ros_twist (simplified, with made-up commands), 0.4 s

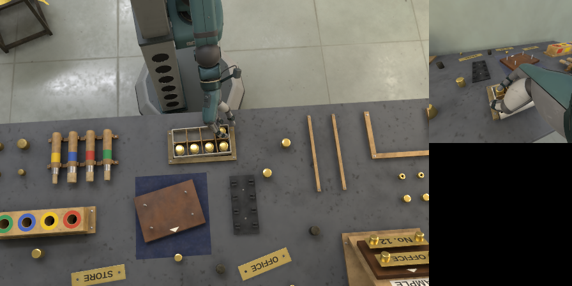R 65 -479 68, 47 -48 -74, -71 -70 0, 16, tips 15 26 124, 15 69 126, 7 45 66. Base. Camera -61 -824 1207, 6 26 -96, 98 -21 1

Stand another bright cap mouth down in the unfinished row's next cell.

twist: {linear: {x: 0.204, y: -0.068, z: 0.020}, angular: {x: 0.05, y: 0.07, z: 0.47}}
gripper: {position: 0.016}
thumb: {thumb_x: 0.000, thumb_y: -0.003, thumb_z: 0.000}
index: {index_x: 0.000, index_y: 0.000, index_z: 0.000}
middle: {middle_x: 0.000, middle_y: -0.007, middle_z: 0.012}
cmd_vel: {linear: {x: 0.000, y: 0.000}, angular: {z: 0.000}}
